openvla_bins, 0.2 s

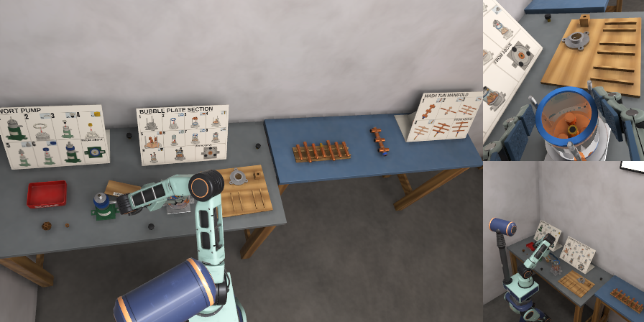R -277 125 1546, 50 -11 86, 63 73 -28, 79. Base. Camera 1598, 18 -47 -86

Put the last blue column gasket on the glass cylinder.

128 128 128 128 128 128 173 128 128 128
